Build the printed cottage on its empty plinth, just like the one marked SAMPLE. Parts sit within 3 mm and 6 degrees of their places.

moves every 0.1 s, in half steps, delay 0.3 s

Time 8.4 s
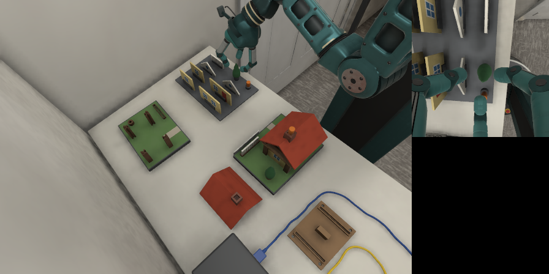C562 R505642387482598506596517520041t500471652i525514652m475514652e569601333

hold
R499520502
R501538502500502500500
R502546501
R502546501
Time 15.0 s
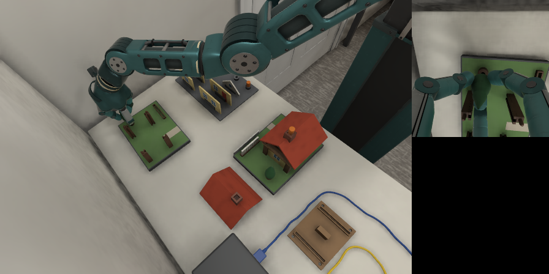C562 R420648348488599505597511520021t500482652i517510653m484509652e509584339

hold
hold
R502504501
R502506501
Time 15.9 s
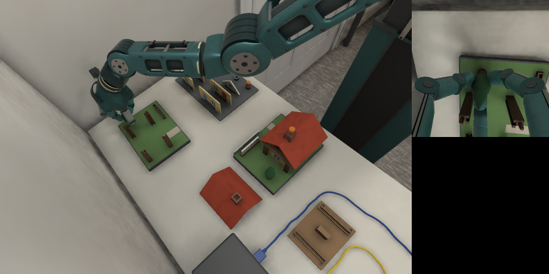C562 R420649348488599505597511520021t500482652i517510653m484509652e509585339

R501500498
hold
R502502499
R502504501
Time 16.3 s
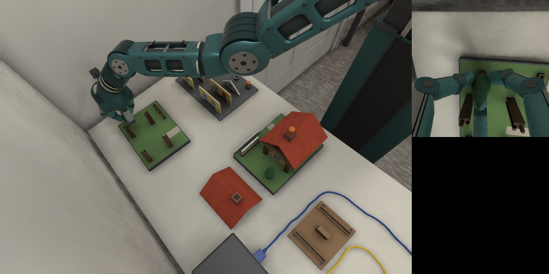C562 R420650348487599505597511520021t500482652i517510653m484509652e509584339

R500504500
hold
R500500500
R500500500
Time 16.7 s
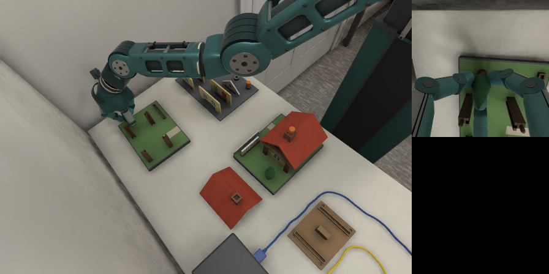C562 R420650348488599505597511520021t500482652i517510653m484509652e509584339

hold
R500500500
R500504500
R500508500
R500510500
R500508500t500506497i492495496m508496496
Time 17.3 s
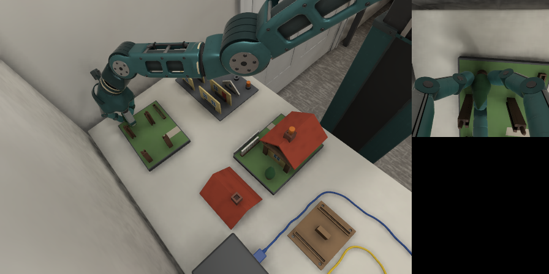C562 R420651348488599505597511520021t500482652i517510653m484509652e509584339

R500504500t500502499i497498499m503499499
Rt500499500i501500500m499500500
Rt500499500i501501500m499501500
Rt500498500i502501500m498501500
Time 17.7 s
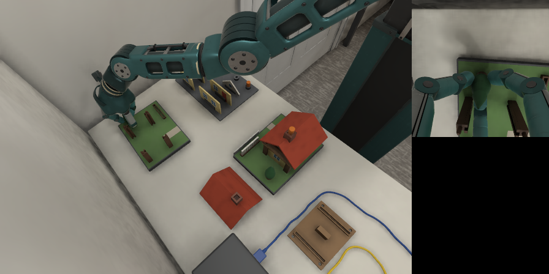C562 R420652348488599505597511520021t500482652i517510653m484509652e508584339

Rt500498500i502501500m498501500
Rt500494500i505503500m495503500
Rt500492500i506503500m493504500
Rt500493500
hold
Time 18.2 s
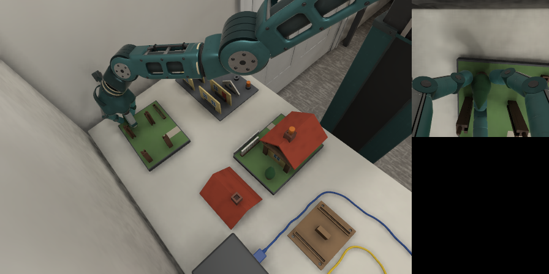C562 R420652348488599505597511520027t500479652i520511653m482511652e508584339

R500500500
hold
hold
hold
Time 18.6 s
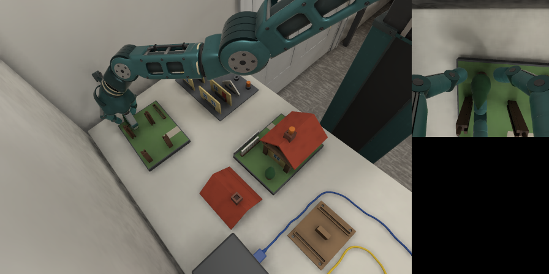C562 R420653348488599505597511520041t500471652i525515653m475514652e508584339

R500494500
R500482500e500488500
R500468500e500470500
R500460500e500458500
R502466501e500462500
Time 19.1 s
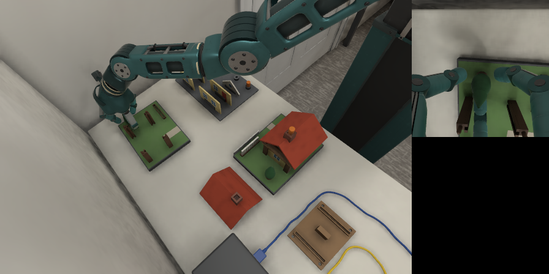C562 R420651348488599505597511520041t500471652i525515653m475514652e509583339

R502480501e500478500
hold
hold
hold
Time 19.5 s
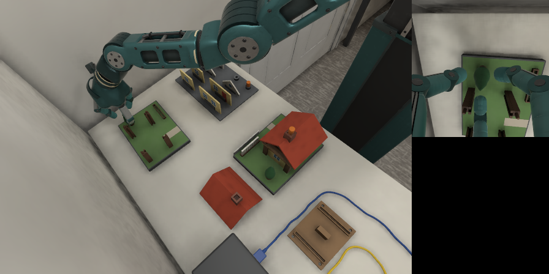C562 R420644348487599505597511520041t500471652i525515653m475514652e508575339

hold
R500494500
R504466501
R512438508500504500500t500502500i497498499m502499500
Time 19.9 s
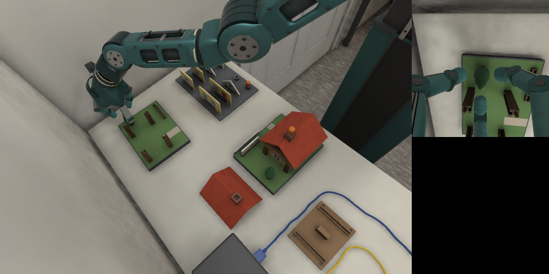C562 R420644348488599505597511520041t500471652i525515653m475514652e509576339

R538440529503512505500t500505500i495497499m504498500
R563458550504518507500
R577480560506520508500t500505500i496498500m504498500
R580496565506522508500t500504500i497498500m504498500
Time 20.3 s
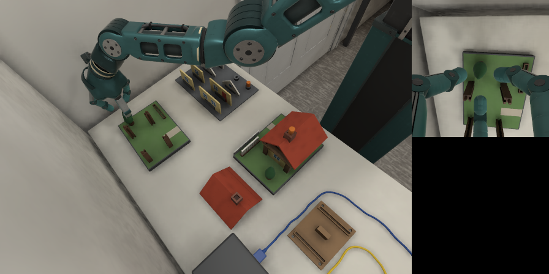C562 R423634351486599507598513516037t500473652i523513652m476514652e514581339

R582506566506524508500t500502499i497499499m503498499
R580508565506524508500t500506498i493496497m507496497
R580508563506522508500t500501500i499500500m501500500
R580508563506522508500t500503499i497498499m503498499
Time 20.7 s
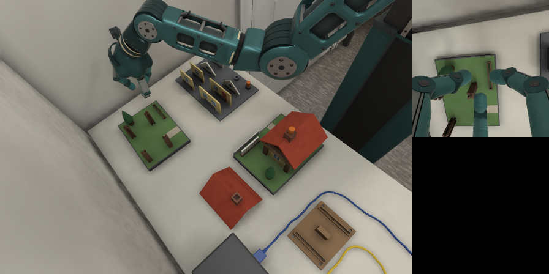C562 R441631365480597513598520500027t500478652i519511652m481511652e532593340

R580508563506524508500t500498501i503502502m498501502
R578510563506524508500t500498501
R573514559506522508500
R565518553507518506500
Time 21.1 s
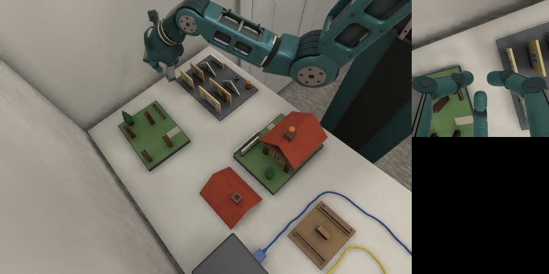C562 R458633379477595521595527484021t500481651i516509651m484510651e548599340

R543524534505512503500
R522528518504506501500
R507518506
hold
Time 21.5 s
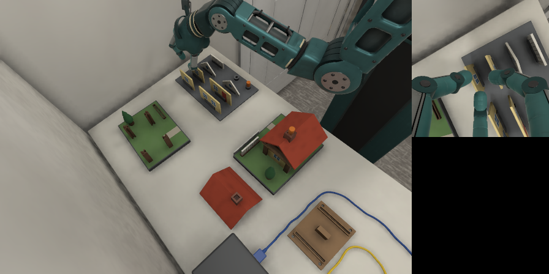C562 R472637390475593528591532473025t500479652i519511652m482510652e558602337

hold
R500500500
R500502500
R500516500
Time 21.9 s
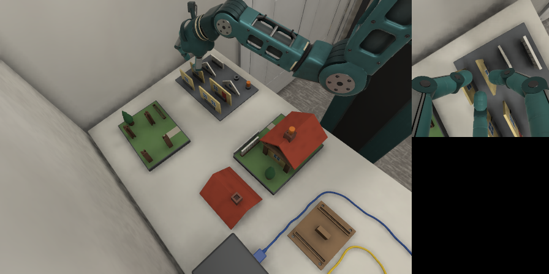C562 R473639391476593529591532473026t500479652i519511652m482510652e559602337

R498532499
R499540498
R501540498
R500532500
R500520500
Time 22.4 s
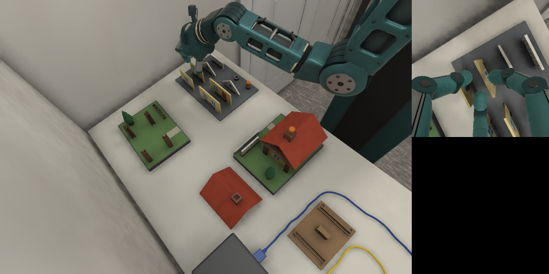C562 R472644391476593529591532473026t500479652i519511652m482510652e560602336

R500508500
hold
hold
Rt500505500i496498500m504498500
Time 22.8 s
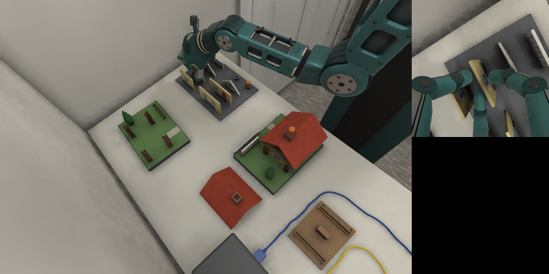C562 R472650391476593529591532473026t500479652i519511652m482510652e560602336

hold
Rt500505500i496498500m504498500
Rt500505500i496497500m504497500
Rt500505500i496498500m504498500
Rt500505500i496497500m504497500
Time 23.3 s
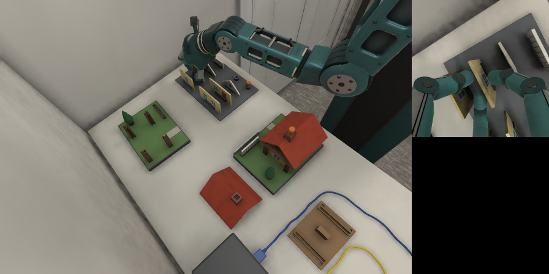C562 R472650391476593529591532473019t500483652i516509652m485509652e560602336

Rt500505500i495497500m505497500
Rt500505500i495497500
R500494500t500500499i500500499m505497500
R500482500t500499499i500500499m506497499
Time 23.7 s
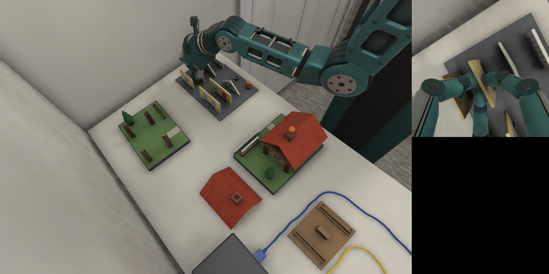C562 R472650391476593529591532473009t500488653i512507653m489506653e560602336

R500474500t500505498i493496496m505497497
R500476500t500511495i484491492m512493491
R500484500t500516492i478487486m518490486
R500492500t500516491i477487485m519489486
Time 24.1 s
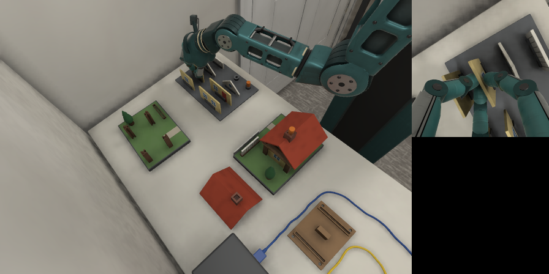C562 R472647391476593529591532473006t500489652i513507653m493504653e560602336

hold
hold
R499468498500498500500
R494438492500494500500
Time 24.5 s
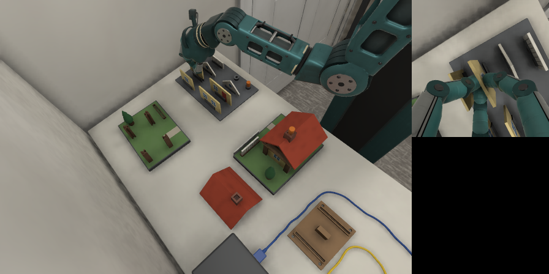C562 R472644391476593529591532473001t500493651i510506653m494504652e560602336

R484428481500484500500
R475436470501472498500
R469458463501466498500
R467478460501466498500
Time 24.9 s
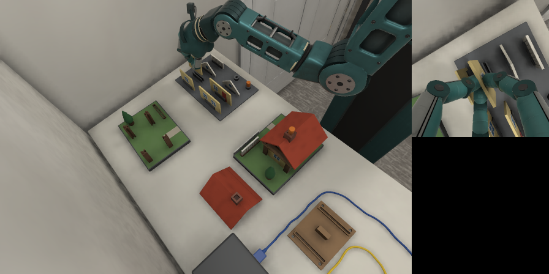C562 R471636389474593528591533476001t500493651i510506653m494504652e558602337

R467492460501466498500
R465496460501464498500
R467498460501464498500
R467496460501464498500
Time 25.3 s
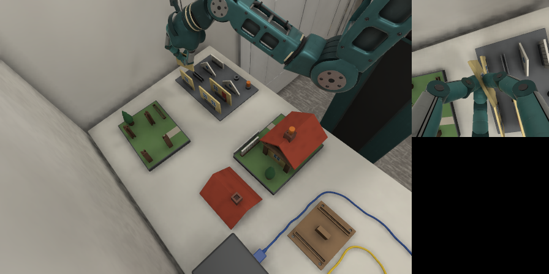C562 R465627381469593522595531500001t500493651i510506653m494504652e554601339

R466496458501464498500
R465496460501464498500
R467498460501466498500
R467496460501466498500
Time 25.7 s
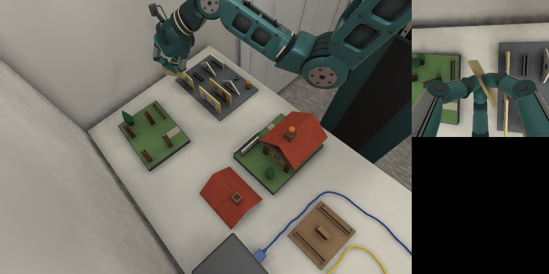C562 R458627373467593515593530523001t500493651i510506653m494504652e550600340

R467496460501464498500
R465496460501464498500
R465498460501464498500
R465498460500464500500
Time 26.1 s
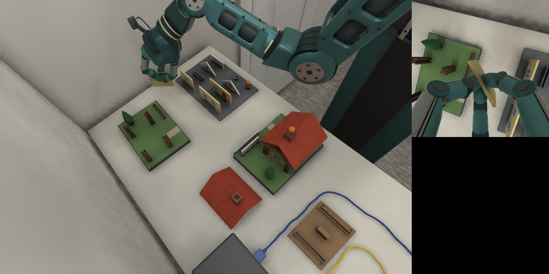C562 R450626363465594506582528550001t500493651i510506653m494504652e541597343

R465496460500466500500
R467496460501466498500
R467498460501464498500
R465500460501464498500
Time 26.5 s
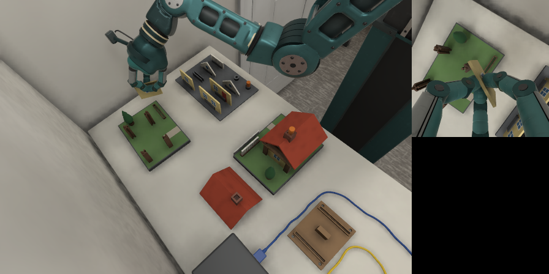C562 R442626353466594497566526570001t500493651i510506653m494503652e532592345

R467504462502468499500
R472512467502472499500
R483522477501480498500
R494528492
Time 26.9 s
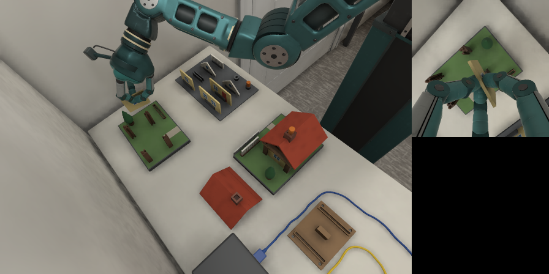C562 R434626344469594489546525586001t500493651i510506653m494503651e521586345

R499520498
R500506500499500502500
hold
hold
